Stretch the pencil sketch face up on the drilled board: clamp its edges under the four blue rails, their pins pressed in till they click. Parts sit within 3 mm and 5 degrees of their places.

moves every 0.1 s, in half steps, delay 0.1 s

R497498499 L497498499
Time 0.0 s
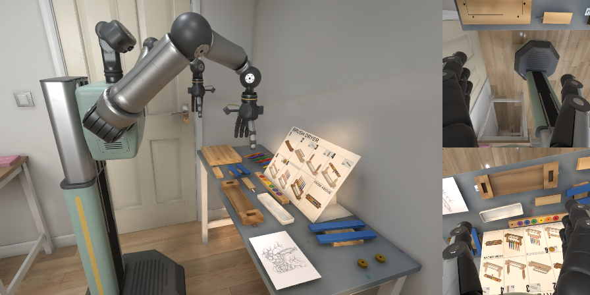C521 R526575456500600500480500598126t500425645i523574647m500574647r477574647e481489397 L469569555500600499521499402126t500576645i523426647m500426647r477426647e402486588

R499494498 L497494499
R499482498e502484504 L499480498e504482498
R496464497e501466502 L498464496e505464497
R496452497e501458502 L496452497e503456496
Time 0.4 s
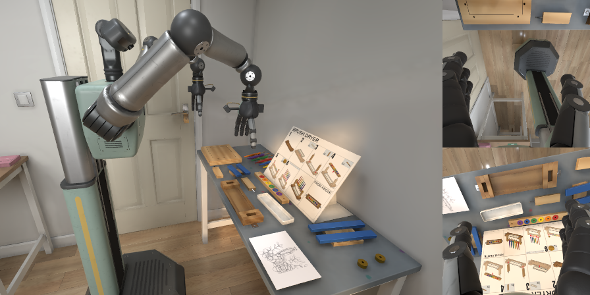C521 R526572457500600500480500598126t500425645i523574647m500574647r477574647e481488397 L469566555500600499521499402126t500576645i523426647m500426647r477426647e402484588

R496450497e500458504 L496448497e502456495
R499452498e500460504 L499452498e503456496
R499460498e502462504 L499460498e506460499
R497464499e504464503 L499464498e506462499
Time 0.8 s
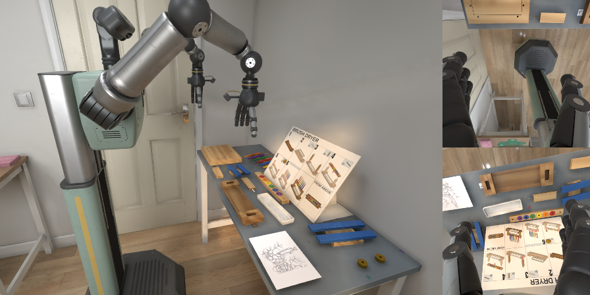C521 R526562456500600500480500598126t500425645i523574647m500574647r477574647e480478397 L469556555500600499521499402126t500576645i523426647m500426647r477426647e401475587

R497464499e504464503 L497464499e504462500
R496470497e507468501 L496472497e506464504
Re507482501 L496486497e508480503
R499496498
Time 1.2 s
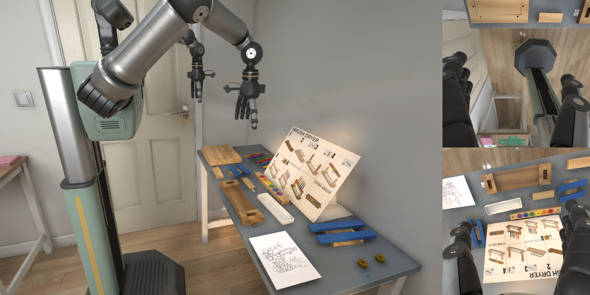C521 R526556456500600499480500598126t500425645i523574647m500574647r477574647e481470397 L469550555500600499521499402126t500576645i523426647m500426647r477426647e402466588

hold
hold
hold
hold
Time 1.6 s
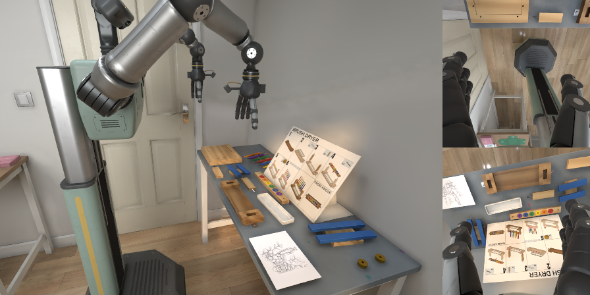C521 R526556456500600499480500598126t500425645i523574647m500574647r477574647e481469397 L469550555500600499521499402126t500576645i523426647m500426647r477426647e402466588

Rt500495498i500505498m500505498r500505498
Rt500486491i500515492m500515492r500515492
Rt500478484i500523486m500523486r500523486
Rt500478482i500523484m500523484r500523484
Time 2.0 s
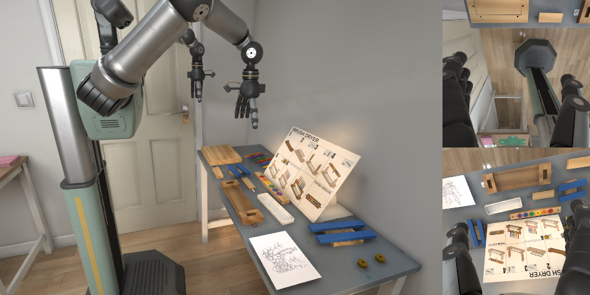C521 R526555456500600500480500598126t500417641i523583642m500583642r477583642e481469397 L469549554500600499521499402126t500576645i523426647m500426647r477426647e402466588

Rt500483486
hold
Rt500495496
hold
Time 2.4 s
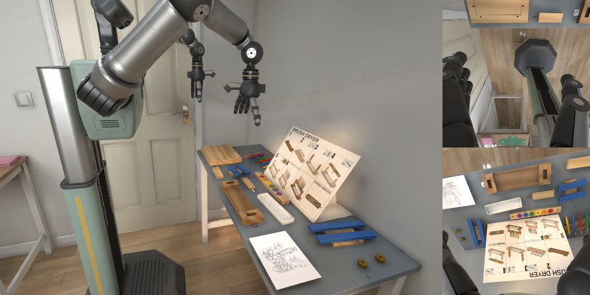C521 R526555456500600500480500598126t500399626i523601630m500601630r477601630e481469397 L469549555500600499521499402126t500576645i523426647m500426647r477426647e402466588

R497502495t500502502i500498501m500498501r500498501
R502512481500494500500t500506506i500494504m500494504r500494504
R509526463500486500500t500510508i500491505m500491505r500491505
R516540440500474500500t500511509i500489507m500489507r500489507
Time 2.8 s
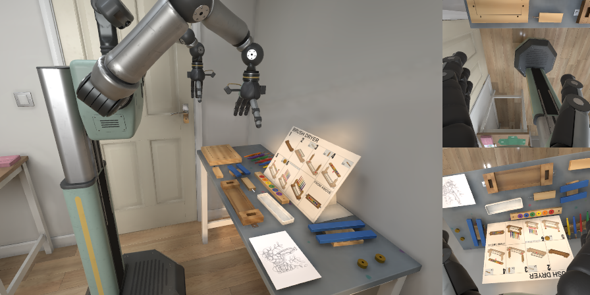C521 R527557454500600499476501597126t500401628i523597632m500597632r477597632e481470396 L469549555500600499521499402126t500576645i523426647m500426647r477426647e402466588

R520552424502462499500t500507505i500493504m500493504r500493504
R522560412502452499500t500505504i500496503m500496503r500496503
R525566404499448498500t500501500i500499500m500499500r500499500e508542443
R527568403499446498500t500509505i500496502m500496502r500496502e513556439
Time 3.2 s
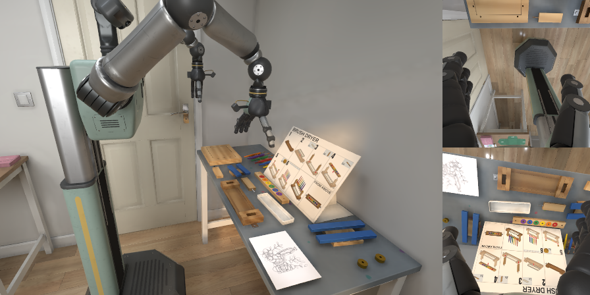C521 R532570437500600500448500585126t500409635i523588637m500588637r477588637e482475385 L469549554500600499521499402126t500576645i523426647m500426647r477426647e402466588

R526572401500444500500t500501501i500499501m500499501r500499501e511566435
R527570403500444500500t500502502i500498502m500498502r500498502e506562442
R526570401499444498500t500506503i500497502m500497502r500497502e504562447
R526568401499444498500t500524510i500487506m500487506r500487506e501562451
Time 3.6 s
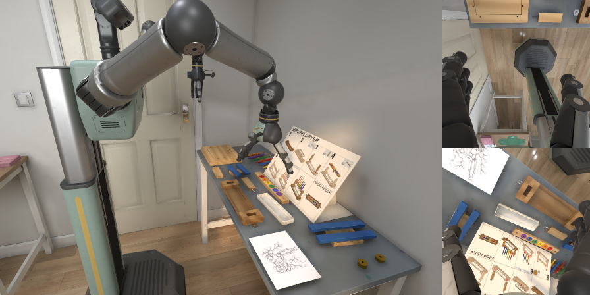C521 R538586415500600500417500556126t500412637i523586639m500586639r477586639e484488371 L469549554500600499521499402126t500576645i523426647m500426647r477426647e402466588

R525568404499446498500t500500501i500499500m500499500r500499500e501562460
R525570404499444498500t500508504i500496502m500496502r500496502e499560465
R527570403499444498500t500489495i500506498m500506498r500506498e498564468
R528568405499444498500i500505498e499564474
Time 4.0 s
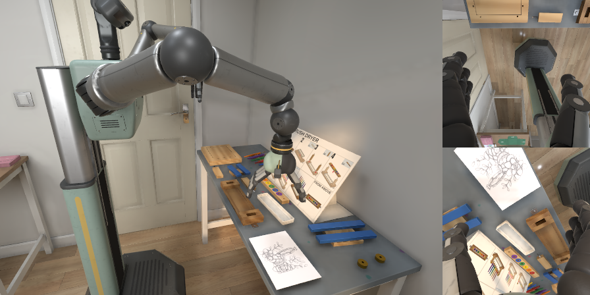C521 R544602394500600500401500517126t500422643i523581642m500581642r477581642e483502361 L469549554500600499521499402126t500576645i523426647m500426647r477426647e402466588

R524568407499446498500i500504498m500504498r500504498e500558482
R521560419500454500500e506550495
R518548434499462498500e506540499
R511540457499476498500e504532500
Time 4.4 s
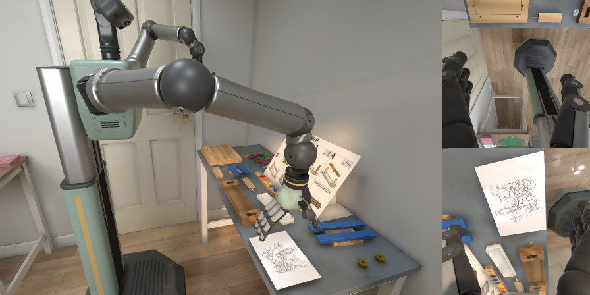C521 R550616374499600500402499480126t500413638i523585640m500585640r477585640e483514357 L469549554500600499521499402126t500576645i523426647m500426647r477426647e402466588

R505532478499490498500e506526504
R501516493
hold
hold
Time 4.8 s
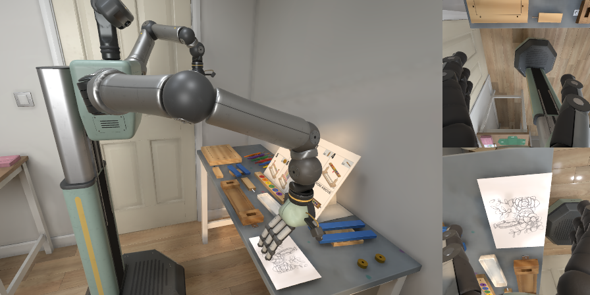C521 R551622369500600500404500472126t500413638i523585640m500585640r477585640e484520357 L469549554500600499521499402126t500576645i523426647m500426647r477426647e402466588

hold
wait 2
R496496500
hold
R496496502
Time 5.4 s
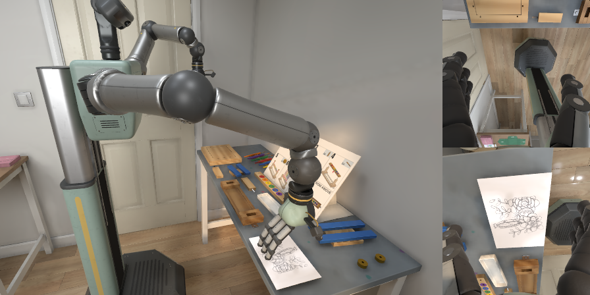C521 R551622369500600500404500473126t500413638i523585640m500585640r477585640e484520356 L469549554500600499521499402126t500576645i523426647m500426647r477426647e402466588

hold
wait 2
R494516512
R491536524
R489554532
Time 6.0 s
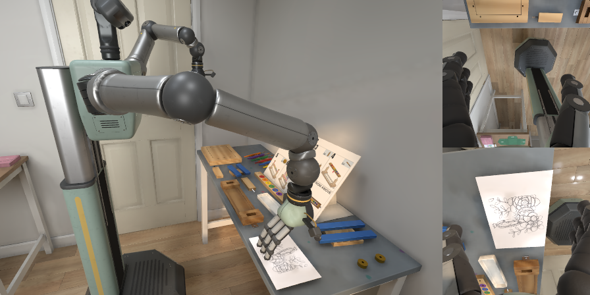C521 R550625371500600500404500473126t500413638i523585640m500585640r477585640e484520357 L469549554500600499521499402126t500576645i523426647m500426647r477426647e402466588

R489562534
R490560529500498500500
R493548519
R494534512
